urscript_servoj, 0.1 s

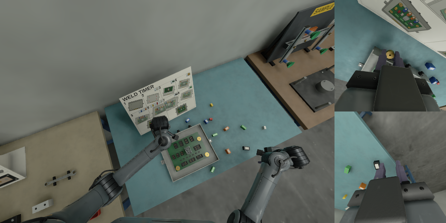R joints -10 2 35 107 39 -102 17, 261 -510 936, 0 0 -100, -100 0 0, 32. L joints 10 2 -48 90 60 -100 36, 384 39 916, 0 0 -100, 75 -66 0, 23. Torso joints 607. Base. Camera 216 2 1714, 36 1 -93, 3 -100 0
servoj([-0.1823, 0.0421, 0.6141, 1.8621, 0.6870, -1.7885, 0.2978]) # right
rq_move(169) # right
servoj([0.1662, 0.0331, -0.8454, 1.5717, 1.0548, -1.7374, 0.6337]) # left
rq_move(192) # left
set_torso([0.607])
set_base([0.000, 0.000, 0.0000])

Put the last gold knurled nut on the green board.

servoj([-0.1827, 0.0409, 0.6143, 1.8619, 0.6872, -1.7869, 0.2972]) # right
servoj([0.2075, 0.0599, -0.9350, 1.5780, 1.1936, -1.7858, 0.7388]) # left
rq_move(221) # left
set_base([0.000, 0.000, 0.0003])
